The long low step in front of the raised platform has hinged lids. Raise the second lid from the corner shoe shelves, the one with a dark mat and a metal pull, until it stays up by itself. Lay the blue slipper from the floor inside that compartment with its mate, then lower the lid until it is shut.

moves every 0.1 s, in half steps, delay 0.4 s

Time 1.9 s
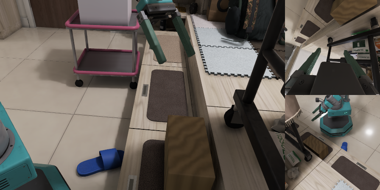C536 R523559365540567437580508560080e441486397

hold
R493512513503500500500
R486532539506502500500
R478548562507504498500
R474556574508504500500
R471558577510502498500
R473562579510502498500
R473562579510504498500
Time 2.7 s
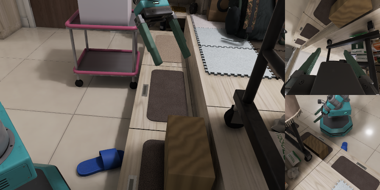C536 R520566373539568439581506559080e440490402

R473562579511506497500
R473558581513504495500
R473560581511504494500
R474562580511504494500
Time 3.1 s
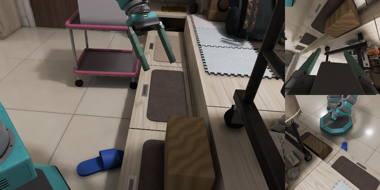C536 R515578388539571441582502557080e438495409

R474560577511504494500
R473560579513504493500
R473560581512506490500
R476558579514506488500
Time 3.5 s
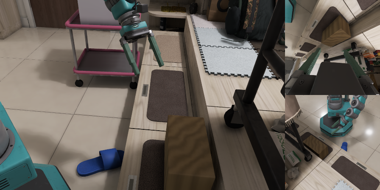C536 R508593409540574446584493554080e436507421

R476560579515504487500
R474558580517504485500
R476558579518506484500
R477560580521506484500e495548534
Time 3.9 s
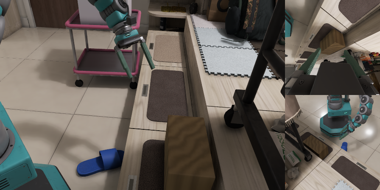C536 R502607427544575450585482549080e433518430

R480558580522504482500e493546534
R476558581523504481500e487550534
R477556583526504478500e484556532
R478558581528504476500e484562532
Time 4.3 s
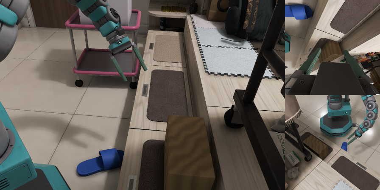C536 R497620445552574458584466542080e431530437

R481554576529504478500e485562525
R485556571530504479500e487562526
R489556567530504479500e491566524
R495560558530504479500e498576517
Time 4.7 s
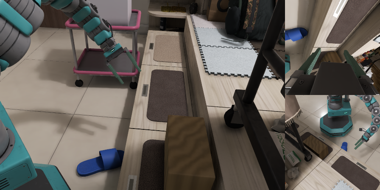C536 R492634463562572468578446532080e428542444

R503560549530504479500e499576516
R511562541530504479500e500576514
R514564532530502479500e510586504
R520558522526502484500
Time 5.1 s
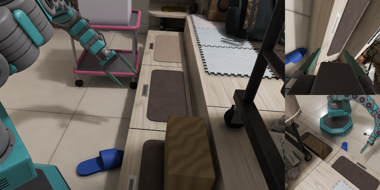C536 R489645476571567479571431517080e426553448

R523554511517500491500
R518536501
R510512498
hold
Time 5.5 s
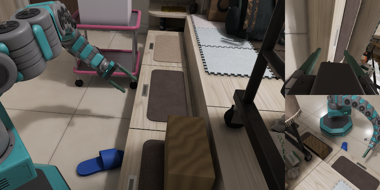C536 R491660485580559490560420499080e427570451

hold
hold
R499498499
hold
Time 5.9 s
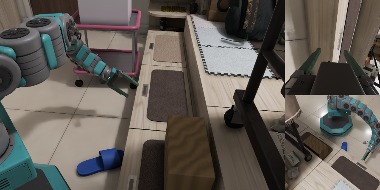C536 R494666486581558493557418495080e431580450

R499496499
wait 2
R504498501
R520500511
R539504520
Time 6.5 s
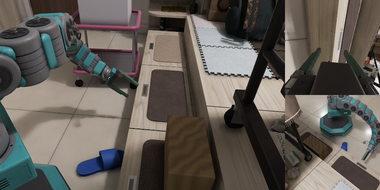C536 R493666485581558493557418495080e431579450

R543504516500502500500
R533502509
R527498503
R520496499
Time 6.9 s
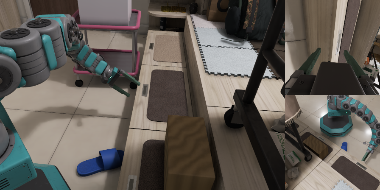C536 R498667488582558493557418495080e434581451

R511496500
hold
hold
R506486500
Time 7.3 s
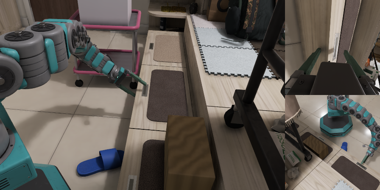C536 R504667489581558492557418495080e438583452

R507476498
R508466500
R510464501
R514462500
R520454499
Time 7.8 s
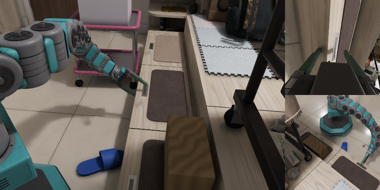C536 R504667489581558492558419495080e438581452

R527444501
R534436499
R539430496
R544420494
